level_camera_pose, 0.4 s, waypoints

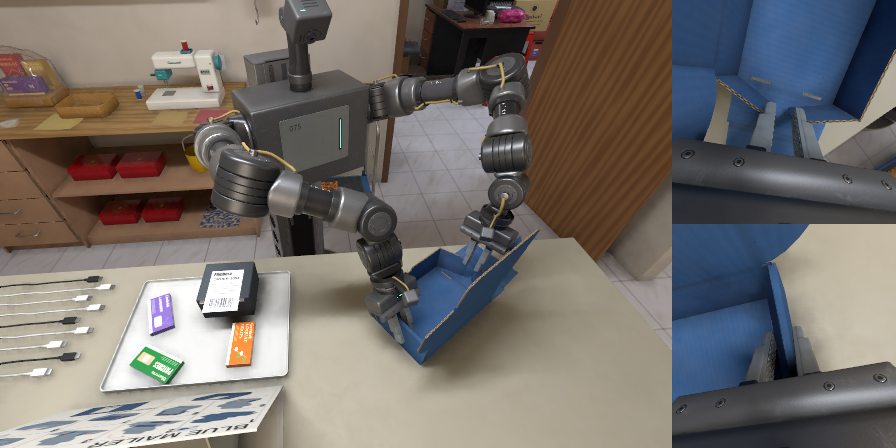R 145 666 367, 30 87 -39, -79 0 -62, 21. L 336 628 534, -15 98 -15, -67 1 74, 21. Base. Camera 1544, -1 68 73, 100 1 0
R536666342530587461421500438021 L584657383485598485433501574021 B500500500

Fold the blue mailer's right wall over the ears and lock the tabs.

R535668340529588462421500438007 L584658383485598486433500574021
